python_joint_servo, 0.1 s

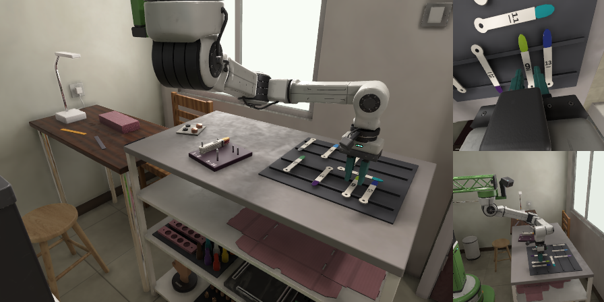R joints -17 68 88 100 -68 -95 -81, 688 -264 894, 0 0 -100, -2 -100 0, 24. Torso joints 438. Base. Camera -81 -412 1321, 71 56 -44, 61 -79 -1
arm.servo_j([-0.299, 1.189, 1.544, 1.753, -1.195, -1.663, -1.415])
arm.gripper.move(0.024)
torso.move(0.438)
base.move(0.000, 0.000, 0.000)

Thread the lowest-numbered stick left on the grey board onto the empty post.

arm.servo_j([-0.301, 1.185, 1.549, 1.752, -1.190, -1.659, -1.413])
